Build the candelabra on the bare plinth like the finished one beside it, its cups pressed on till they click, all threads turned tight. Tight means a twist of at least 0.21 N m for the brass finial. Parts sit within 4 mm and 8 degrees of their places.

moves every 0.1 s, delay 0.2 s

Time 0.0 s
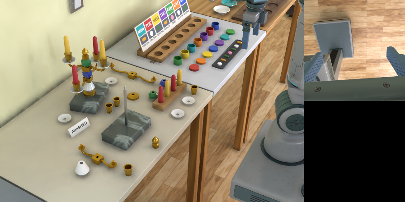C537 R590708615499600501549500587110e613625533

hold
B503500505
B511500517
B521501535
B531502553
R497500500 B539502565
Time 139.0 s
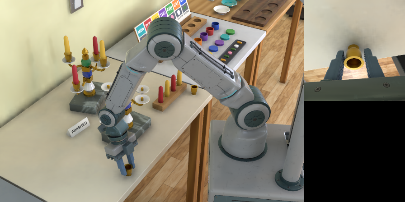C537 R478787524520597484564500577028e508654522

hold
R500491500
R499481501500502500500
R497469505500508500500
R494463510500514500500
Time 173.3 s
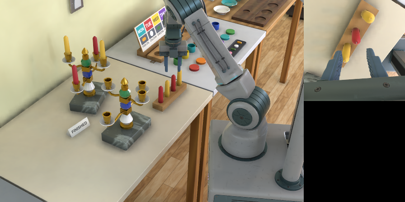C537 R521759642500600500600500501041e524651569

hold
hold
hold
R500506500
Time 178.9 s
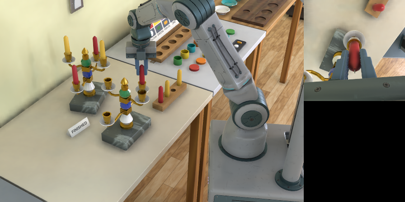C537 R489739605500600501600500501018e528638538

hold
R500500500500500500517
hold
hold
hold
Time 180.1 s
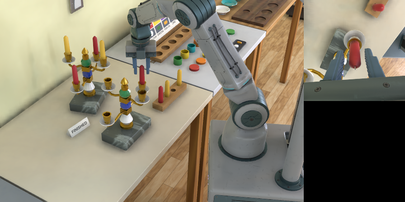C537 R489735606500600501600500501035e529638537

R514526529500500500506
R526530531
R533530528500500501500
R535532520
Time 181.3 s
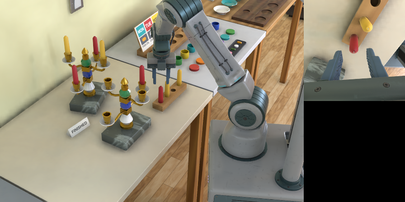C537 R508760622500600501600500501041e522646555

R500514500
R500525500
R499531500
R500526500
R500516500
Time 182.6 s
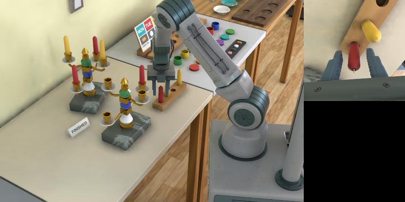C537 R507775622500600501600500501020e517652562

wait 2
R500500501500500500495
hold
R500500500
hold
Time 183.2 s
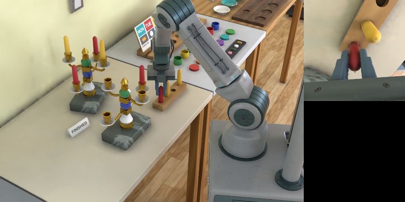C537 R507775622500600501600500501018e517652562

R500495500
R500488500
R498476500e505491487
R495465499500499500500e508487482
R488456499500497500500e510485480
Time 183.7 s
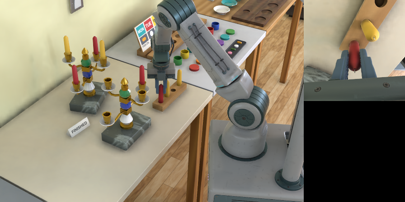C537 R507768622500600501600500501018e519650559

R480452499500495500500
R473452498500494500500
R468453496500493500500
R465455494500493500500
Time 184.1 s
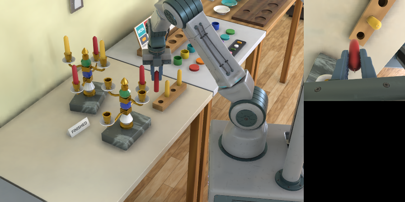C537 R500751622499600501600501507018e523644551

R464456492500493500500
R463458490500493500500
R463459487500492500500
R463461482500492500500
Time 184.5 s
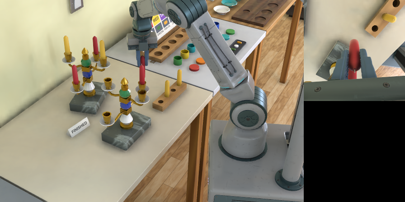C537 R485733618499600501599500517018e525641546

R463463477499493500500
R465466471499493500500
R467471465500493500500
R472478457500492500500e502496479
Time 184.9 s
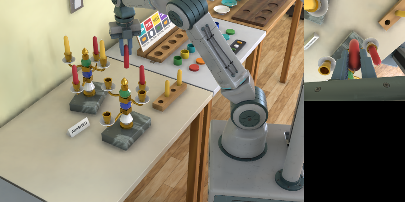C537 R470717609500600500596500527018e525641542

R478487450500492500500
R485497447500493500500
R491507445500493500500
R496515446500493500500
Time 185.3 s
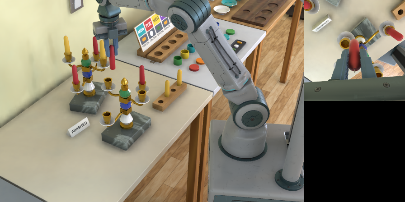C537 R460712587500600501592500539018e527638533

R498521447500493500500
R499525450499493500500
R498528453499493500500
R497526462500495500500
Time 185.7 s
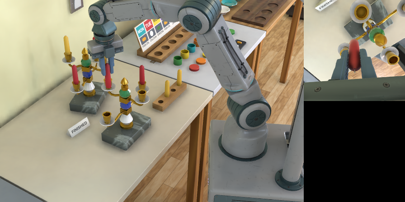C537 R459721566500600500588500548018e533635525

R497520473
R498512484500499500500
hold
hold
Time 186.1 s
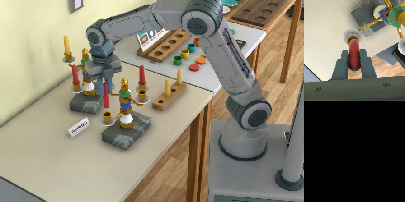C537 R458728555500600501586500551018e533636521

hold
hold
hold
hold
hold
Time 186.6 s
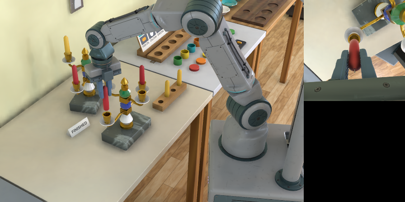C537 R458728555500600500586500551018e533636521

R499505501
R499511501
R500514500500500499500
R500514500
R500513500
R500513500
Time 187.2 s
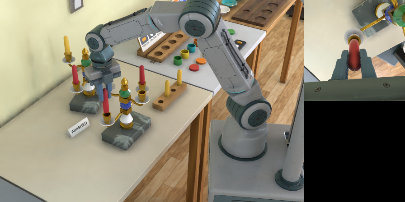C537 R458732556500600500586500551018e530637521

R500512500e495504496
R500511500
hold
hold
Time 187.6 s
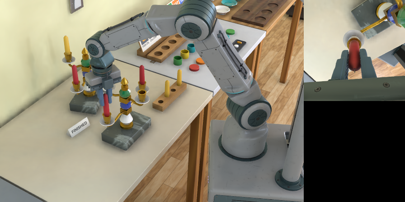C537 R458738556500600501586499551018e528639520

hold
R500500500
hold
hold
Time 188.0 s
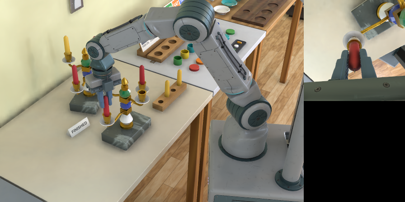C537 R458738556500600501586499551018e528639520

hold
hold
R500500499
hold
hold
hold
R500500500500500500517
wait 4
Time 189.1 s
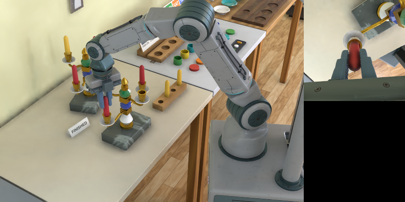C537 R458738555500600501586499551018e528639520

hold
hold
hold
hold
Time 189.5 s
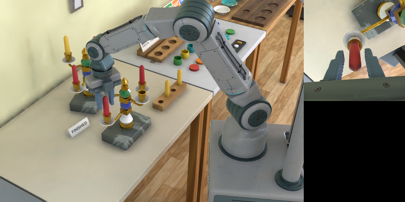C537 R458739555500600501586499551035e528639520

hold
R501492501
R500483501500500500506
R499471506
R496465513
R494470530
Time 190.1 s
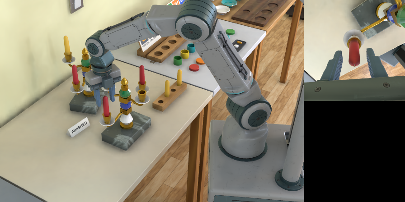C537 R458730557500600501586499551041e530637520

R493482545
R497495556
R502502558
R511507558
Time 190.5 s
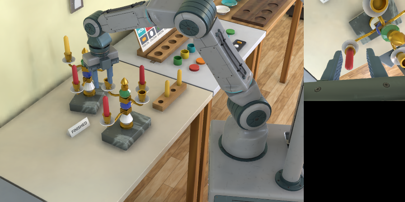C537 R456724575501600501586499551041e527639527

R517509556500500501500
R524510553e495504522
R530511549e498503520
R536513545
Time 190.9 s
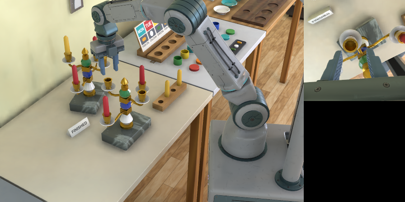C537 R462727596500600500586500551041e523642537

R540515542
R543518538
R544521534
R545524530
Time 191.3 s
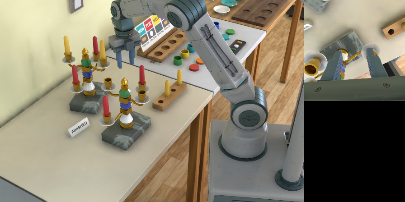C537 R480734615500600500586500551041e524642545

R546527527
R545530524
R544533521
R541535518
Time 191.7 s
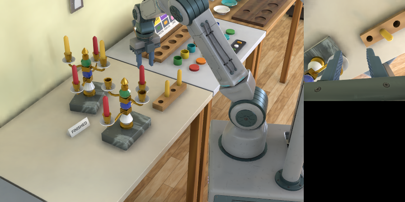C537 R499746626500600501586500551041e527642554

R538534516
R529527512500500500500
R520519508
R510510504
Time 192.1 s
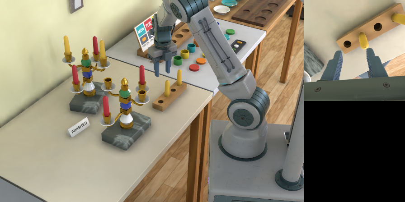C537 R513758632500600501586500551041e527645563

R503504501
hold
hold
hold
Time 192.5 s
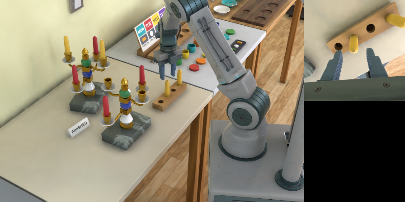C537 R514760633500600501586500551041e527646565

hold
R500506500
R500514501
R500525501e489513510
R501531501
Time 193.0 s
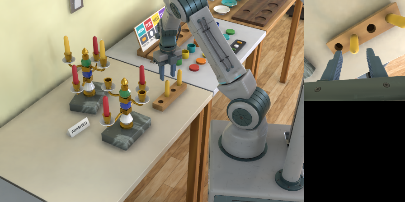C537 R514763633500600501586500551041e527647566

R501526500
R500516500
R500509499
R500506500
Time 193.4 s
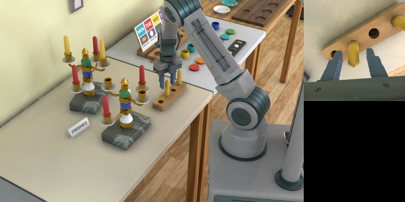C537 R514773633500600501586500551041e523652570

R500504500
R500501500
hold
R500500500500500500473
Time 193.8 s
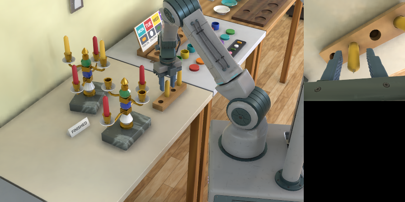C537 R514775633500600501586500551041e523653571

R500500500
hold
hold
hold
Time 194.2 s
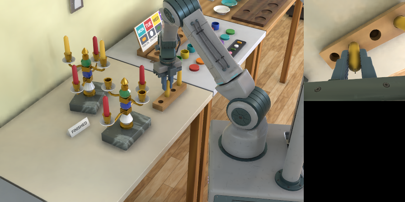C537 R514775633500600501586500551018e523653571

R500500500500500500495
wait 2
R500492500
R500483499
R499471496
R498462491
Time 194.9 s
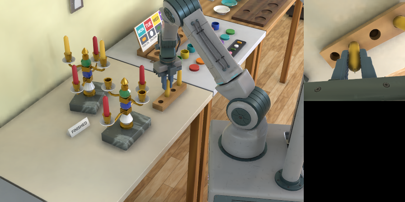C537 R514770633500600501586500551018e523651569

R494456481
R492455473
R489456467
R488457466
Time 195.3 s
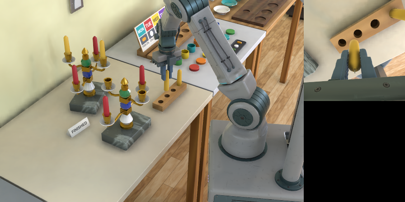C537 R512753624500600501586500551018e530642558

R487459465
R486460463
R485462462
R484463461
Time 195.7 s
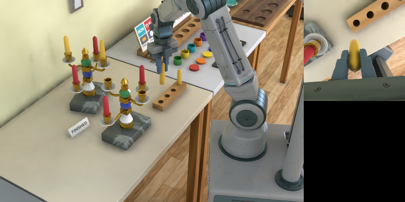C537 R507738611499600501586500551018e541633544

R484466459
R482467458
R481470457
R480473456500500499500
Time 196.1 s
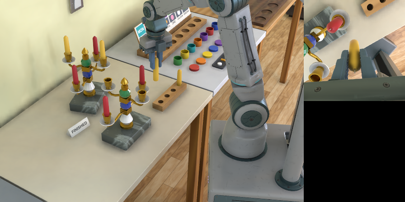C537 R500723595500600501586500551018e555627536

R479479455
R480486456
R484495465
R490501477
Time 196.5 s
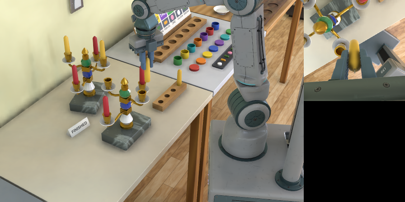C537 R491714574500600501586499551018e563626533

R495503489
hold
hold
hold
